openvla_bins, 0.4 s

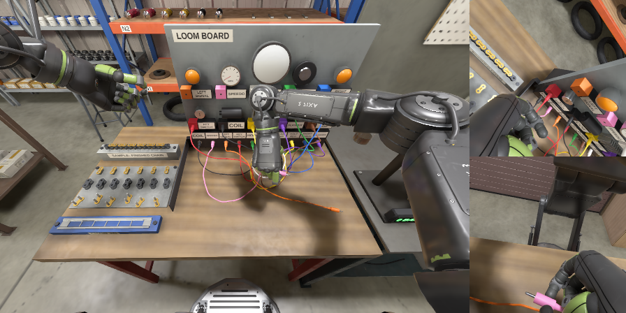R 132 55 509, 38 60 70, -29 80 -53, 1, tips 18 34 106, 18 57 108, 6 45 63, -11 42 56, -22 41 51. L -201 -154 404, 90 5 43, 43 -7 -90, 11, tips 17 -28 106, 17 -65 108, 6 -43 74, -10 -40 67, -21 -39 59. Base. Head 0 47. Camera 546, 0 -68 -73

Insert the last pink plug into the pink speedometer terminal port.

97 98 121 141 94 84 0 128 128 128 128 128 128 128 128 128 128 128 128 128 128 128 128 128 128 128 128 128 30 128 128 128 128 128 128 128 128 128 128 128 128 128 128 128 128 128 128 128 128
